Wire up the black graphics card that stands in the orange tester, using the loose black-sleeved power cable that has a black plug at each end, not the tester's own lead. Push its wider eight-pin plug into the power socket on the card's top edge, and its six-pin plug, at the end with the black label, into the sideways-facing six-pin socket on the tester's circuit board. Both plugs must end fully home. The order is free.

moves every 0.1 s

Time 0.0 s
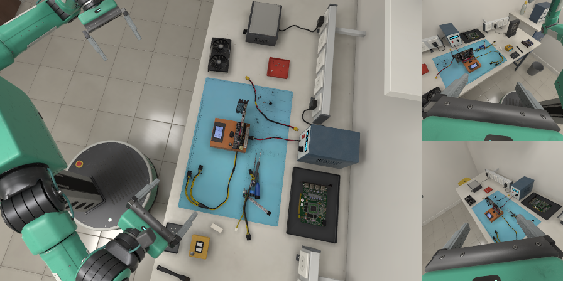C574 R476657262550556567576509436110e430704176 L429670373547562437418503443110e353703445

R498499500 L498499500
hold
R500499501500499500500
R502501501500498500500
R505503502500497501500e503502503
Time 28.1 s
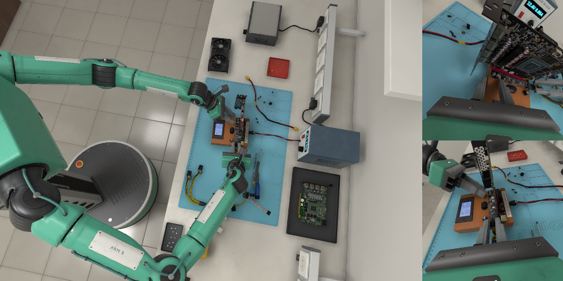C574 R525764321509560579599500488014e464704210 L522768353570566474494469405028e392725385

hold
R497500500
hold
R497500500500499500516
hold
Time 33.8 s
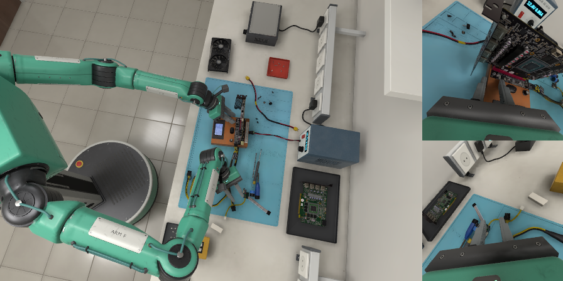C574 R524762264543565438411518457030e474680223 L522768353570566474494469405028e392725385

R495503492494515510500e506503519
R495503492495514509500
R496502494496512508500
R497500497497508505500
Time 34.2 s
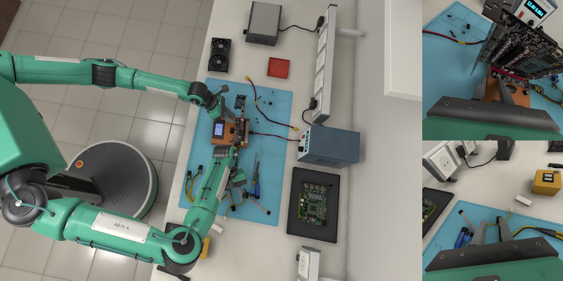C574 R522763261520565427403502476030e476682229 L522768353570566474494469405028e392725385

hold
hold
R496506495499502505500
R494512491498505509500
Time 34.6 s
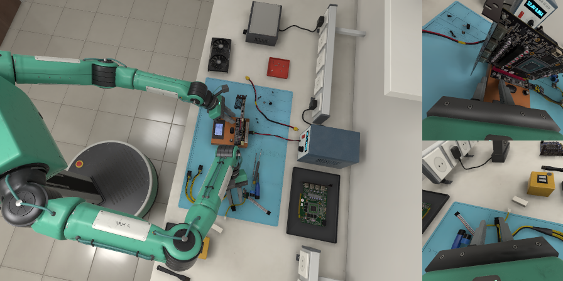C574 R521764260513564425402497480030e477683231 L522768353570566474494469405028e392725385

R494513490498505509500
R495510492499504508500
R496506495499503506500
R497504497499502504500
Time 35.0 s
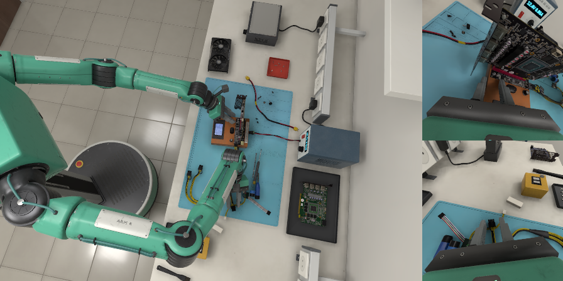C574 R519769257501563423402485487030e477686232 L522768353570566474494469405028e392725385

hold
hold
R499499500
hold
R499499500500501500500
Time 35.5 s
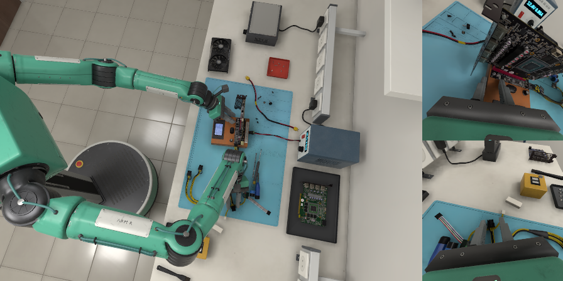C574 R519769256499563422402483488030e477686232 L522768353570566474494469405028e392725385

hold
R499499500500500500500
R500500500
R502504499499498498500
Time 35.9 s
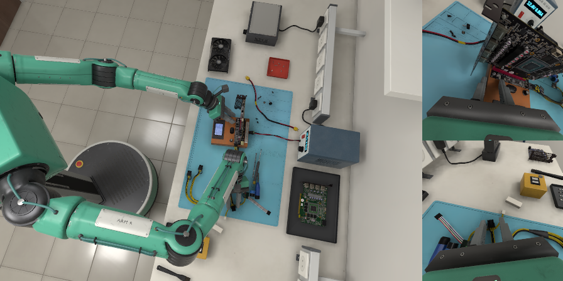C574 R519769256499563422402483488030e477687233 L522768353570566474494469405028e392725385

R503508498498497497500
R502509498498497498500
R501508498
R500505499
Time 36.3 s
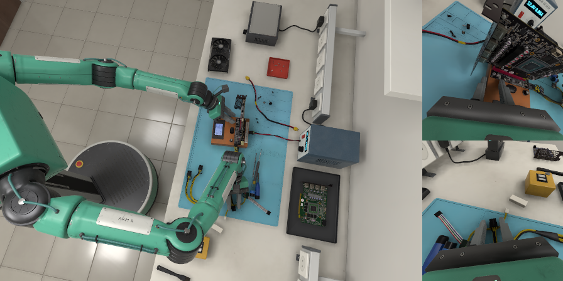C574 R520774255503561421402485485030e477689234 L522768353570566474494469405028e392725385

R499503500
hold
hold
hold
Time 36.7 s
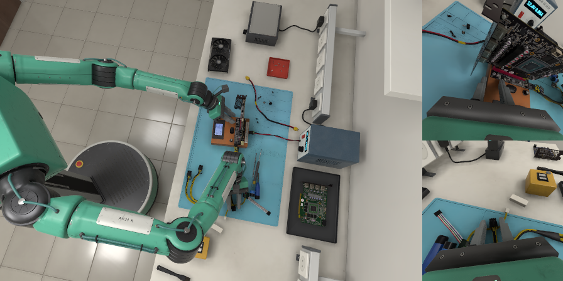C574 R520774255503561421402486485030e477689234 L522768353570566474494469405028e392725385

R499500500500500500470
hold
hold
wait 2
R499499500
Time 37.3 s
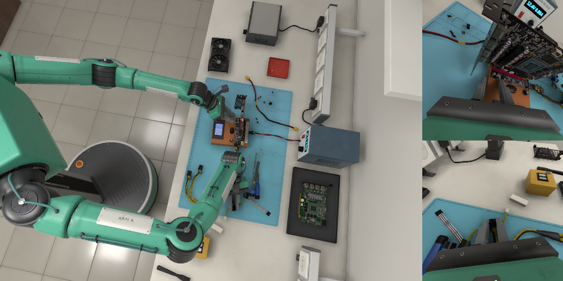C574 R520774255503561421402486485018e477689234 L522768353570566474494469405028e392725385

R499497500
R499494500
R499488502
R499481504e502490501
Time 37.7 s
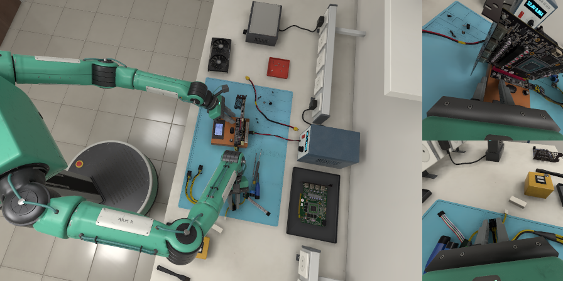C574 R520771256503561421402486485018e477688233 L522768353570566474494469405028e392725385

R499477508500501500500
R499475511501503498500
R499479514504507495500
R499485514507510492500
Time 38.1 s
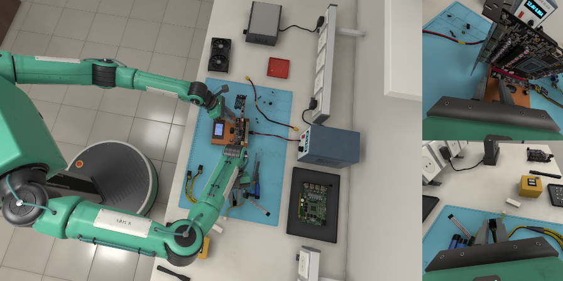C574 R520763260502563423401490489018e477683233 L522768353570566474494469405028e392725385

R499492509505507494500
hold
hold
hold
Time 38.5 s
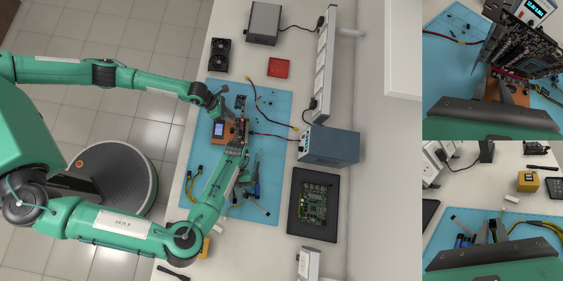C574 R520761262500567425400495495018e477683232 L522768353570566474494469405028e392725385

hold
hold
R498495507504506495500
R498491514508511490500
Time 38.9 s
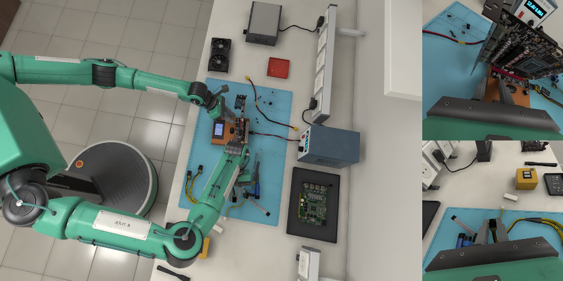C574 R520760264500569428400500500018e477683232 L522768353570566474494469405028e392725385

R499489516509513489500
R499489516509514489500
R498489517509513489500
R498489517509513489500e500496499
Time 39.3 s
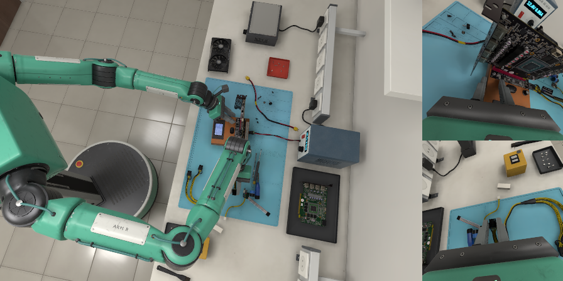C574 R520756270499577436403514518018e477681230 L522768353570566474494469405028e392725385

R499488517509513489500e501494501
R500488517509513489500
R499489517509513489500
R499489516509513490500
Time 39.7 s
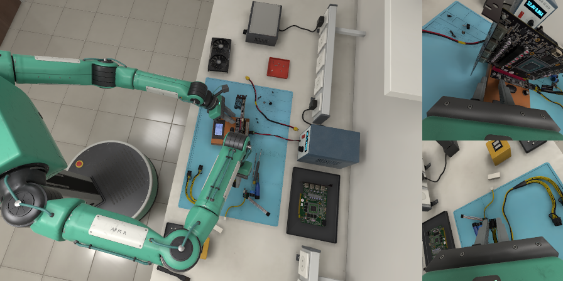C574 R520751278502586449413526541018e476679228 L522768353570566474494469405028e392725385

R499489516509513490500
R499489517509513489500
R500490518509513489500
R500491518509513489500
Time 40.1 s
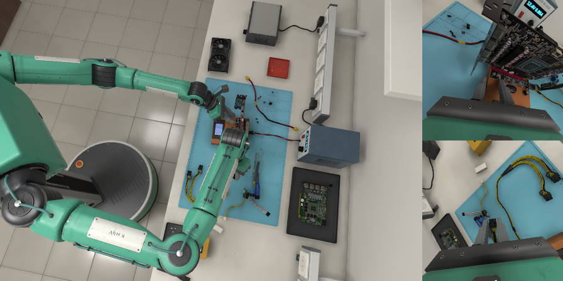C574 R520747285507591460428533561018e476679227 L522768353570566474494469405028e392725385

R500491518509513489500
R500491518509512489500
R500492518508512489500
R500492519509513489500
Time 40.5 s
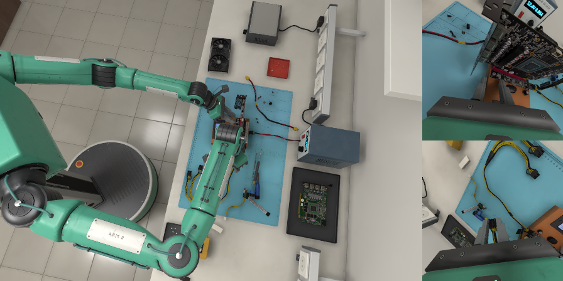C574 R520743293516594469446535577018e476678226 L522768353570566474494469405028e392725385

R500493519509513489500e501499503
R500493519509513489500e501498503
R500493519509512489500e502500506
R501493520509513489500e502500506
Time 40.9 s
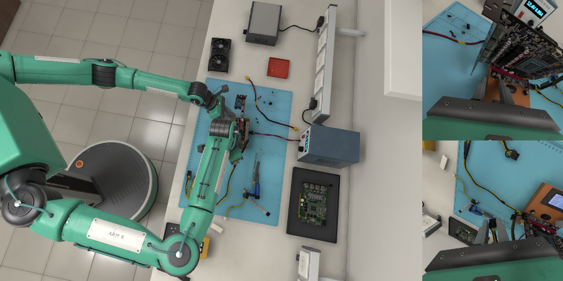C574 R521741301526594477468531590018e476678227 L522768353570566474494469405028e392725385

R501493520509513489500e502502507
R501493520510512489500
R500493519509512489500
R500493518509513489500
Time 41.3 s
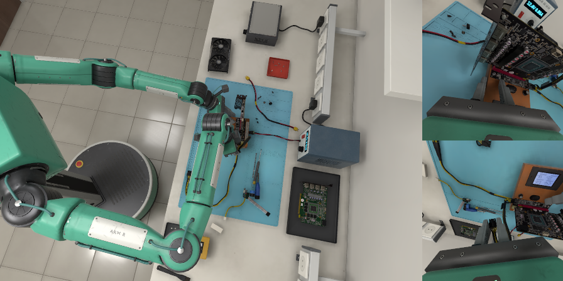C574 R522738309537591483491522597018e477679229 L522768353570566474494469405028e392725385

R501492519509513488500
R500493518509512489500
R500494514507509491500
R500495509505506494500
